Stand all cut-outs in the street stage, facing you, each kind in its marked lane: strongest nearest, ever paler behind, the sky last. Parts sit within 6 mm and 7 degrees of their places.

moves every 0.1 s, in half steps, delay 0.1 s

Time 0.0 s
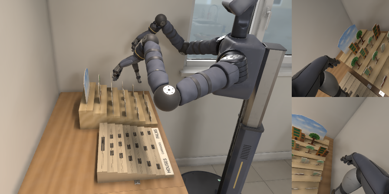C527 R498595603500600500403500526096t515488623i521606624m504606625r487607622l472604602e572595636 L483604503500600500597500474096t515512623i521394624m504394625r487393622l472396602e523588423

hold
B495500497
B483500490
B468501481
B456501473
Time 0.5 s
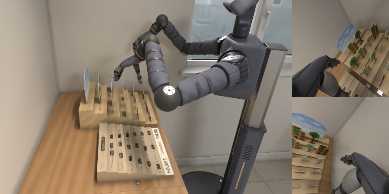C527 R502596604501600500404501527096t515488623i521606624m504606625r487607622l472604602e576595636 L486605504501600500596499473096t515512623i521394624m504394625r487393622l472396602e525588424

R520492499 L518492500 B448501469
R515494499 B446502468
B449502468
B458501476
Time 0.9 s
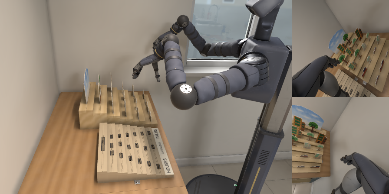C527 R536594608500600500407500537096t515488623i521606624m504606625r487607622l472604602e608595634 L510604511500600500593500463096t515512623i521394624m504394625r487393622l472396602e537588427

B472501485
R490502498 L490504498 B488500494
B498500506
B501500520
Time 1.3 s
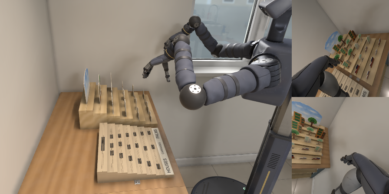C527 R549594608499600500408499540096t515488623i521606624m504606625r487607622l472604602e627595631 L519604512500600500592500460096t515512623i521394624m504394625r487393622l472396602e545588428

R494504501 B501500534
R499498494 L502498495 B500500547
B499500558
L504498494 B499500566
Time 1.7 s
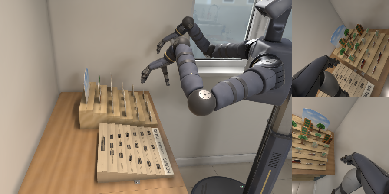C527 R536595595500600500404500529096t515488623i521606624m504606625r487607622l472604602e614595627 L518604496500600500596500471096t515512623i521394624m504394625r487393622l472396602e553588418

R499500498 B500500571
B500500573
B499500571
L502500499 B499500566
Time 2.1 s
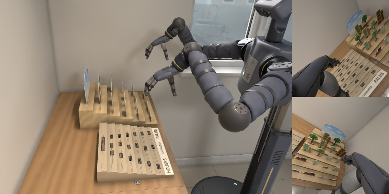C527 R519595566500600500400500508096t515488623i521606624m504606625r487607622l472604602e589595615 L523604466500600500600500492096t515512623i521394624m504394625r487393622l472396602e573588397

B500500558
B500500548
L497500504 B500500535
R500502504 B500500521
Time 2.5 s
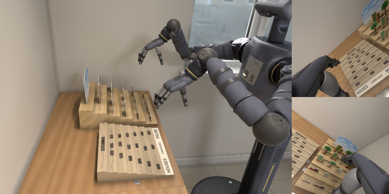C527 R511595542500600500400500491096t515488623i521606624m504606625r487607622l472604602e570595600 L531604443500600500600500509096t515512623i521394624m504394625r487393622l472396602e594588383

R501500506 L500498504 B502500509
L500498504 B511500512
R500500504 B526501526
R491504496 B540502542
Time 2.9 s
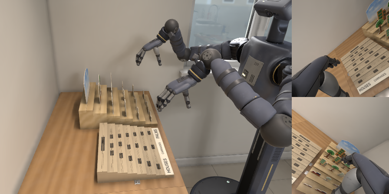C527 R508594536499600500401499487096t515488623i521606624m504606625r487607622l472604602e564595596 L532603438499600500599501513096t515512623i521394624m504394625r487393622l472396602e598588380

R485508488 B548502549
L490508489 B549502548
B542502542
B529501531
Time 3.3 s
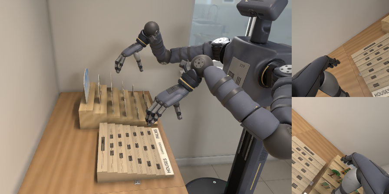C527 R482596508501600500404501472096t515488623i521606624m504606625r487607622l472604602e533595578 L521605415501600500596499528096t515512623i521394624m504394625r487393622l472396602e597588369

B513500513
R514492511 L513492512
hold
hold
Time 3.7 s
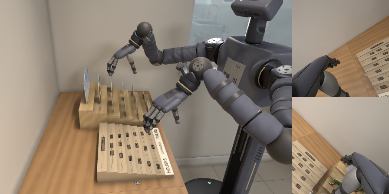C527 R478595501500600500405500469096t515488623i521606624m504606625r487607622l472604602e521595570 L520604410500600500595500531096t515512623i521394624m504394625r487393622l472396602e597588365

hold
hold
L498502496
hold
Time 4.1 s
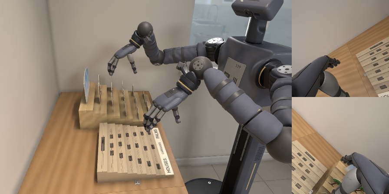C527 R477595501500600500405500469096t515488623i521606624m504606625r487607622l472604602e522595570 L519605410500600500595500531096t515512623i521394624m504394625r487393622l472396602e596588365

hold
hold
hold
Rr500499500
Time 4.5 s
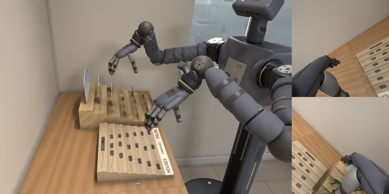C527 R478595502500600500405500469096t515488623i521606624m504606625r487607622l472604602e522595570 L520604410500600500595500531096t515512623i521394624m504394625r487393622l472396602e597588365

Ri501500500m501500500r500482501l500495503
Ri502500500r501452490l503467506
Ri502500500m502500500r502438461l507440489
Rr502458450l507444460
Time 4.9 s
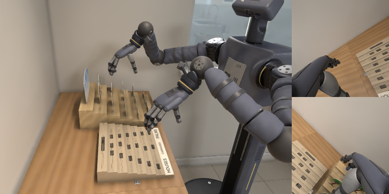C527 R478595502500600500405500469096t515488623i523605624m505606625r488569617l474581609e522595570 L520604410500600500595500531096t515512623i521394624m504394625r487393622l472396602e597588365

Rr501484463l502472455
Rr501498482l500497472
hold
R501500502t500503501i500494501m500497500r500500495l501500496 L502498499
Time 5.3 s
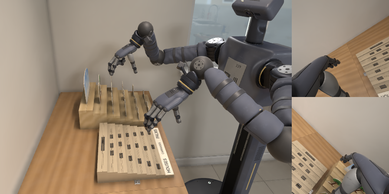C527 R478595501500600500405500469096t515488623i523606624m506606625r490540570l478539563e522595570 L520604410500600500595500531096t515512623i521394624m504394625r487393622l472396602e597588365

R509510513500502500500t500511501i500485501m500488500e507498523 L503496480
R517524529t500511501i501486501m500488500e518496549 L507492456
R525532541500504500500t500512500i501489500m500488500e527508558 L510488436
R531536547500504500500t500511500i500489500m500488500e532514560 L513484424
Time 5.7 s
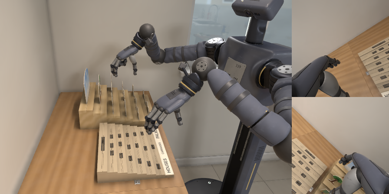C527 R479597504500600500405500470082t515497625i523592626m506596625r490540566l479539560e523595575 L521604405500600500595500531096t515512623i521394624m504394625r487393622l472396602e600587364

R532540549500504500500t500512500i500489500m500488500 L516484416
R529540548500506500500t500513500i500489500m500488500 L515484410
R527540549500506500500t500511500i500488500m500488500 L513484411
R527540549t500510500i500487500m500488500 L512484418
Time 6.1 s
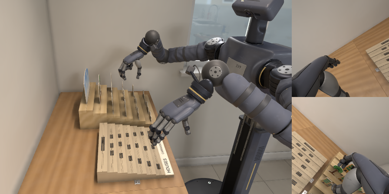C527 R487607516499600500403499474050t515514624i524577626m506580625r490540566l479539560e531598588 L524600385500600500595500531096t515512623i521394624m504394625r487393622l472396602e612585359

R529540548499504498500t500509500i500494500m500488500 L511486429
R530540550499506498500t500510500i500494500m500495500 L510490444
R529540548500506500500t500509500m500495500 L506494468
R529542548500504500500t500506499i499493499m500496499r500501499l500500499e558486553
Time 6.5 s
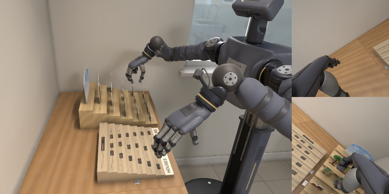C527 R493616527500600500403500477027t515525625i524566626m506568625r490540566l479539560e542598602 L526597371500600500595500531096t515512623i521394624m504394625r487393622l472396602e619583357

R529542548502504499500t500501500i500499500m500497500r500501500
R527542549502504499500t500507498i500496499m500496499 L498500501
R526542547500506500500t500501500i500502500m501500500
R528542546t500499500m500501500
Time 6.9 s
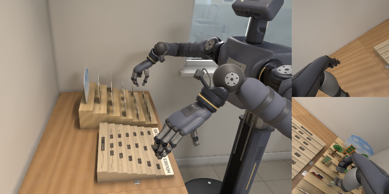C527 R499625538500600500402500481016t515532624i524562625m506563625r490541566l478539559e555593614 L526597370500600500595500531096t515512623i521394624m504394625r487393622l472396602e620583357

R527542545500504500500t500497501
R527544545500504500500
R527546545500504500500
R524546544
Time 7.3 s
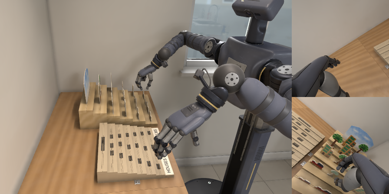C527 R505635548500600500401500484020t515529624i523564625m506565625r490541566l478539559e566574622 L526597370500600500595500531096t515512623i521394624m504394625r487393622l472396602e620583357

R523548542
R523552537
R515554526
R507554514
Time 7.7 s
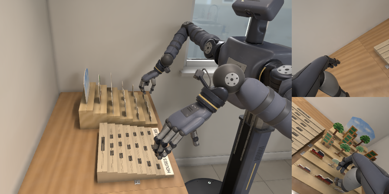C527 R510646556500600500401500484020t515529624i523564625m506565625r490541566l478539559e570560622 L526597370500600500595500531096t515512623i521394624m504394625r487393622l472396602e620583357

R503548505
R501540502 L500500500
R500524500
hold
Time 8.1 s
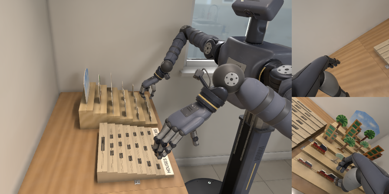C527 R510655557500600500401500484020t515529624i523564625m506565625r490541566l478539559e569566623 L526597370500600500595500531096t515512623i521394624m504394625r487393622l472396602e620583357

hold
hold
R498512501
R496526502
R496536502
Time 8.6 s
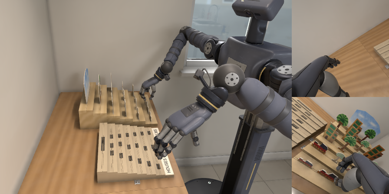C527 R510657557500600500401500484020t515529624i523564625m506565625r490541566l478539559e569568623 L526597370500600500595500531096t515512623i521394624m504394625r487393622l472396602e620583357

R498536501t500505500i500496500m500496500
R500530500i500495500
R502522499t500505500i500495500m500495500
R502514499t500504500i500495500m500495500
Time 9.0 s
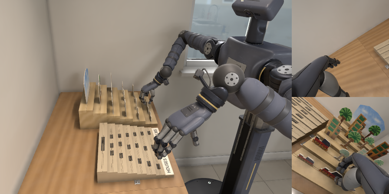C527 R510664557500600500401500485014t515533624i523561625m506562625r490541566l478539559e568574622 L526597370500600500595500531096t515512623i521394624m504394625r487393622l472396602e620583357

Rt500504500i500495500m500495500
Rt500504500i500495500m500495500
Rt500504500i500494500m500495500
R500498500t500505500i500495500m500495500
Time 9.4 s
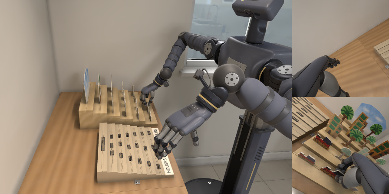C527 R510666557500600500401500485004t515537624i523556626m506556625r490541566l478539559e568576622 L526597370500600500595500531096t515512623i521394624m504394625r487393622l472396602e620583357

Rt500503499i500498499m500499499
Rt501510496i499496498m500497498r500500498l500500499
Rt501516493i498494496m500494496r500500497l501500497
R500498500t502517493i498492496
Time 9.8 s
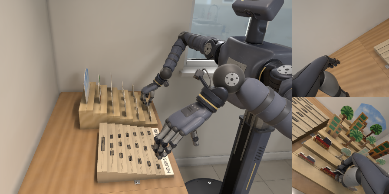C527 R510666557500600500401500485000t515538625i524553626m506554625r490541566l478539559e568576622 L526597370500600500595500531096t515512623i521394624m504394625r487393622l472396602e620583357

R500482500i498491496m499492496r500500497l501501497
R500462500i498491497r500500497
R500448496l501501498
R503440487r500500497l500500498
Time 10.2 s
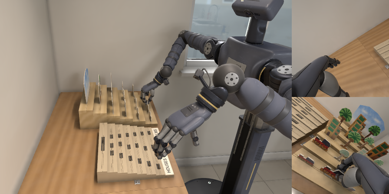C527 R510663557500600500401500485000t515540624i524553625m506553625r490540562l479540556e568572623 L526597370500600500595500531096t515512623i521394624m504394625r487393622l472396602e620583357

R503442470498500501500
R504452451r500501497l500500498
R505464426499500503500
R508474409
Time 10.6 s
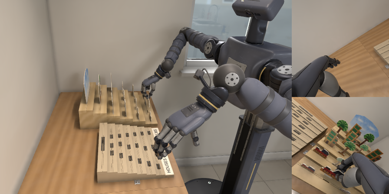C527 R511650551499600499401499485000t515540624i524553625m506553625r490541559l479540553e568570623 L527597370500600500595500531096t515512623i521394624m504394625r487393622l472396602e620583357

R508484400r500501498l500501499
R507490398501500502500
R509498397e443632410
R509502394499500503500
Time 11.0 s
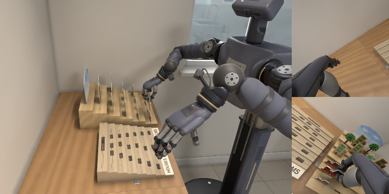C527 R512646530498600499401498485000t515540624i524553625m506553625r490542556l478541551e559601613 L526597370500600500595500531096t515512623i521394624m504394625r487393622l472396602e620583357

R508504395
R509508397501500502500
R509510397499500503500
R510512396499500503500
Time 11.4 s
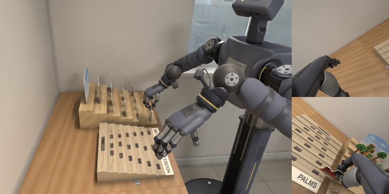C527 R514647507496600500401496485000t515540624i524553625m506553625r490542556l478541551e548622589 L526597370500600500595500531096t515512623i521394624m504394625r487393622l472396602e620582357

R509516399e474536395
R509520402499500503500e479526401
R508524409e490522413
R509526419499500503500
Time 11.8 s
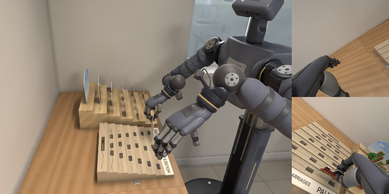C527 R516650485495600499401495485000t515540624i524553625m506553625r490542556l478541551e543631565 L526597370500600500595500531096t515512623i521394624m504394625r487393622l472396602e620582357

R507530443
R503534465
R502536486
R501532497
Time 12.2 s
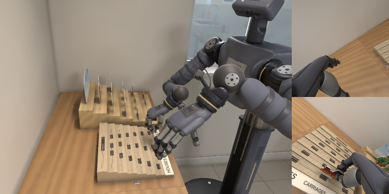C527 R517657471493600499401493485000t515540624i524553625m506553625r490542556l478541551e543635553 L526597370500600500595500531096t515512623i521394624m504394625r487393622l472396602e620582357

R501518502
hold
R500500500
hold
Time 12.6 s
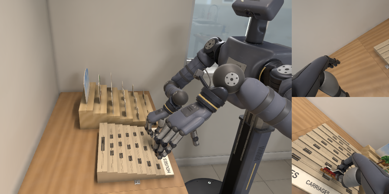C527 R517661471493600499401493485000t515540624i524553625m506553625r490542556l478541551e545636554 L526597370500600500595500531096t515512623i521394624m504394625r487393622l472396602e620582357

hold
R501504502498498501500
R501508502496498502500
R501510502
R501510502
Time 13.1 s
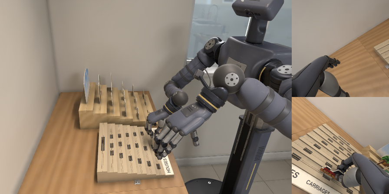C527 R517662471493600498402492484000t515540624i524553625m506553625r490542556l478541551e545636555 L526597370500600500595500531096t515512623i521394624m504394625r487393622l472396602e620582357

R500510500
R500510500
R502510499
R500510500
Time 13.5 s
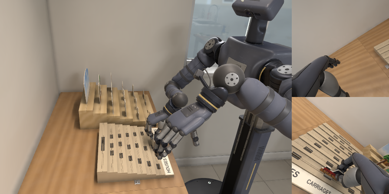C527 R517664471493600498402492484000t515540624i524553625m506553625r490542556l478541551e546637556 L526597370500600500595500531096t515512623i521394624m504394625r487393622l472396602e620582357

R500508500
R500508500
R500506500
hold
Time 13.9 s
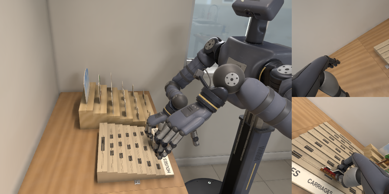C527 R517666471493600497402492484000t515540624i524553625m506553625r490542556l478541551e547637556 L526597370500600500595500531096t515512623i521394624m504394625r487393622l472396602e620582357

hold
Rt501509497i499495498m500496498r500501500
R500504500t500501500i500499500m500499500r500500499
R500502500t500499500i500501500m500501500r500499500
R501496502t500498500i500503500m500503500r500499500
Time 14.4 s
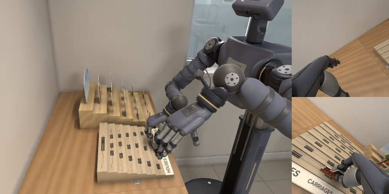C527 R517666471492600497402492484000t515539624i524553626m506553625r490542556l478541551e547637556 L526597370500600500595500531096t515512623i521394624m504394625r487393622l472396602e620582357

R501478502t500497500i500504500m500504500e487490497
R499460503t500493500i500509500m500508500r500500502l500500502
R496454509t500493500i500508500m500508500r500499505l500499503
R491454522501500497500
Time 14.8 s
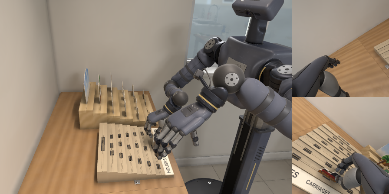C527 R517661472493600497402492484012t515534624i524560626m506560625r490541557l478541552e545636556 L526597370500600500595500531096t515512623i521394624m504394625r487393622l472396602e620582357

R481452552l501499505
R472454577501500497500t500499500r500500502
R466460593503500496500t500499500r500500502l501499504e493464584
R466468596503500496500r500500502l500500502e499460592
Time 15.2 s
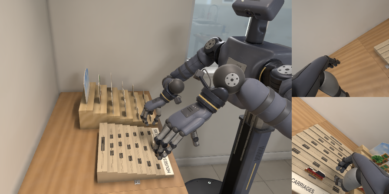C527 R513651484495600498401494484019t515530624i524564626m506564625r490540562l479540558e543632564 L526597370500600500595500531096t515512623i521394624m504394625r487393622l472396602e620582357

R466472596501500497500r500500502e508458595
R466478596500500496500r500500502l500500501e516454597
R465482599r500500502
R465488599501500497500
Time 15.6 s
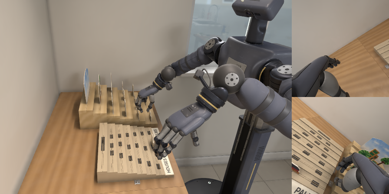C527 R506646503497600499401497484019t515530624i524564626m506564625r490540564l479539559e544622584 L526597370500600500595500531096t515512623i521394624m504394625r487393622l472396602e620582357

R466496596501500497500
R469506590501500497500
R475516571501500497500
R482526549
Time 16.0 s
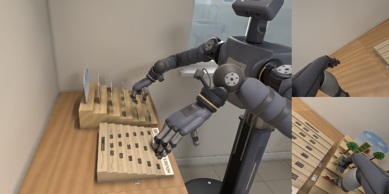C527 R498645526499600499401499484019t515530624i524564626m506564625r490540565l479539560e552610603 L526597370500600500595500531096t515512623i521394624m504394625r487393622l472396602e620582357

R490534525502500499500
R496534509
R499522503
hold
